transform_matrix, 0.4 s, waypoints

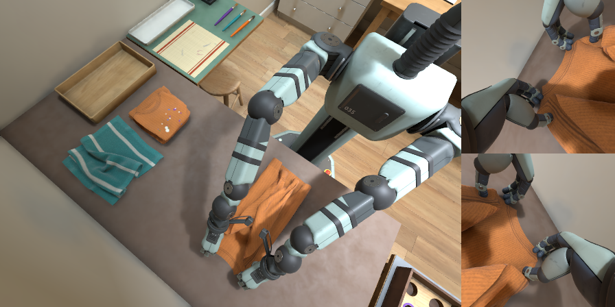R 701 -130 796, -2 0 -100, 96 26 -2, 31, tips 13 17 104, 18 61 105, 4 61 105, -11 61 102. L 702 11 794, -2 0 -100, -96 26 2, 31, tips 13 -18 104, 17 -61 105, 4 -61 105, -11 -61 102. Base. Camera 702 -131 1616, -33 -18 -93, -61 79 7
right matrix: -0.263 0.965 -0.017 0.701 0.965 0.263 -0.001 -0.130 0.003 -0.017 -1.000 0.796; gripper: 0.031; thumb: 0.013 0.017 0.104; index: 0.018 0.061 0.105; middle: 0.004 0.061 0.105; ring: -0.011 0.061 0.102
left matrix: -0.263 -0.965 -0.019 0.702 -0.965 0.263 0.002 0.011 0.003 0.019 -1.000 0.794; gripper: 0.031; thumb: 0.013 -0.018 0.104; index: 0.017 -0.061 0.105; middle: 0.004 -0.061 0.105; ring: -0.011 -0.061 0.102
base: 0.000 0.000 0.000

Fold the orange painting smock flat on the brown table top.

right matrix: -0.264 0.964 -0.017 0.701 0.964 0.264 -0.001 -0.130 0.003 -0.017 -1.000 0.793; gripper: 0.000; thumb: 0.014 0.040 0.098; index: 0.018 0.048 0.102; middle: 0.004 0.055 0.103; ring: -0.011 0.055 0.102
left matrix: -0.267 -0.964 -0.020 0.702 -0.964 0.266 0.003 0.011 0.002 0.020 -1.000 0.792; gripper: 0.001; thumb: 0.014 -0.037 0.100; index: 0.017 -0.049 0.102; middle: 0.004 -0.054 0.103; ring: -0.011 -0.053 0.102
base: 0.000 -0.001 0.000
